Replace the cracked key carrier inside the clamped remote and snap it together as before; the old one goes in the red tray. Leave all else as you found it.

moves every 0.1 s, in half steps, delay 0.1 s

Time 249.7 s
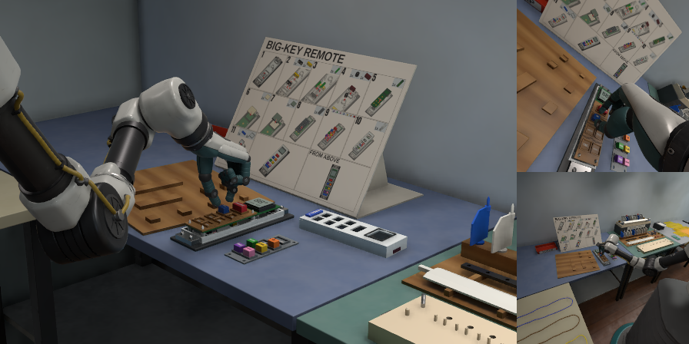C518 R485630603504600503577495564005t515532624i516561625m506544574r490541566l478539559e443605511

hold
R497502499
R499508498
R499512498
R499512498t500504500i500495500
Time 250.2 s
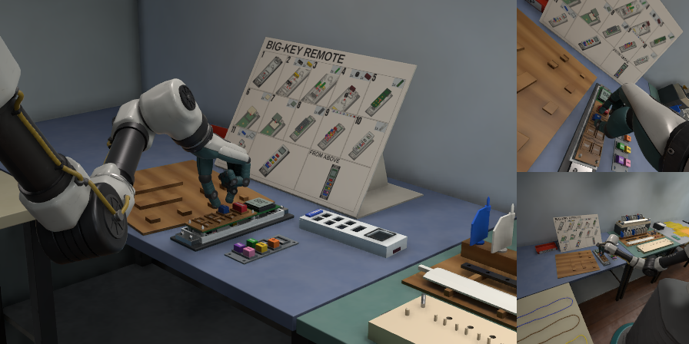C518 R485632603504600503577495564005t515532624i516561625m506544574r490541566l478539559e442605511

R497508499
R499504498t500502500i500497500
R499502498t500501499i500499499m500500499
Rr500500499
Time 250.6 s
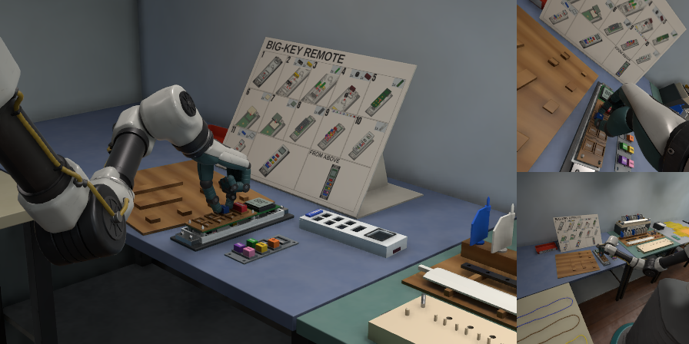C518 R485634603504600503577495564002t515534625i516559626m506544574r490541566l478539559e442605511

Rm500500498l501500499
Rt500501500
hold
hold
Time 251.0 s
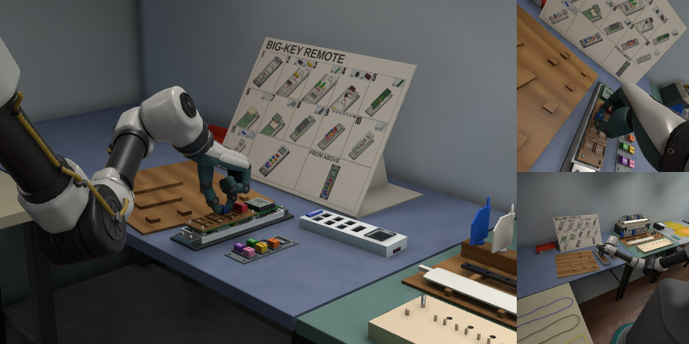C518 R485634603504600503577495564003t515534624i516559625m506544573r490541565l479539558e442605511

hold
R497490499t500502500i500498500r500500499l500500499
R498484497m500500499
R503480494500498500500t500503499i500497499m500500498r500500498
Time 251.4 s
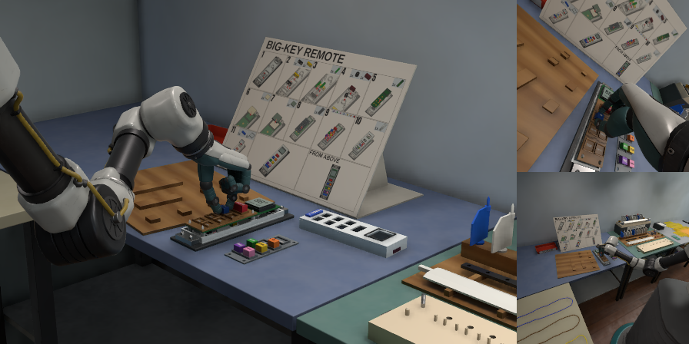C518 R485633603504600503577495564003t515534625i516559626m506544572r490540564l479539558e442605511

R511480487497500504500t500504499i500496499l500500499
R526486472493500508500
R541492459491500512500
R556502441489500513500
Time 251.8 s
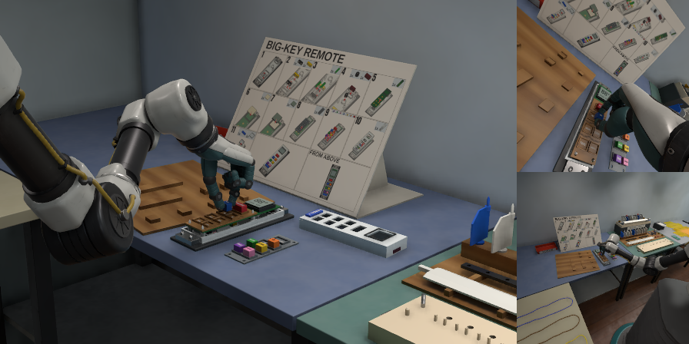C518 R488631600500600500577500564002t515534624i516559626m506544571r491540563l479539557e449604508

R563510433490500510500
R559516437494500506500
R547520449497500504500
R528524468
